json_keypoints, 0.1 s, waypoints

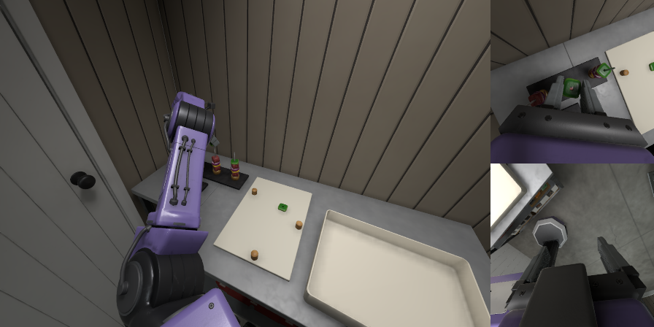R 374 -403 356, 0 0 -100, 0 -100 0, 94. L 414 764 199, 47 -3 -88, -6 -100 0, 34. Base. Head 55 36. Camera 101 71 620, 46 66 -59, 82 -58 0
{"right": {"points": [373.7, -403.2, 476.2, 373.7, -346.1, 356.3, 373.7, -460.1, 356.2]}, "left": {"points": [357.5, 767.3, 305.0, 412.2, 737.4, 199.0, 415.4, 791.0, 199.1]}, "base": [0.0, 0.0, 0.000], "head": [0.957, 0.632]}

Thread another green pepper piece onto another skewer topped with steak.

{"right": {"points": [373.7, -403.5, 476.6, 373.7, -346.4, 356.7, 373.7, -460.4, 356.6]}, "left": {"points": [359.4, 766.4, 297.1, 414.1, 737.6, 191.1, 417.3, 789.0, 191.3]}, "head": [0.940, 0.626]}
